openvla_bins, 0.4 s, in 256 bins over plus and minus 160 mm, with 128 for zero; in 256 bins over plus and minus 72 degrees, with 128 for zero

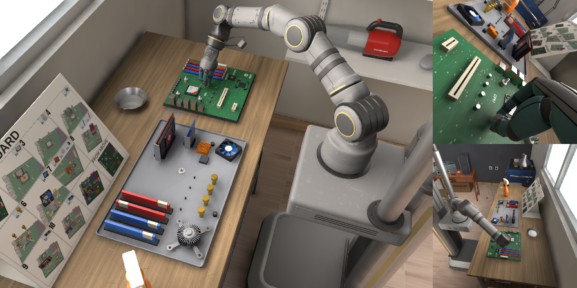R -30 -206 1354, -7 67 74, -54 60 -59, 1, tips 13 30 105, 13 49 106, 5 37 57. Base. Camera 926, 3 -65 -76

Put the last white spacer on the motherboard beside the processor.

128 129 129 128 128 128 0 128 128 128 128 128 128 128 128 128 128 128 128
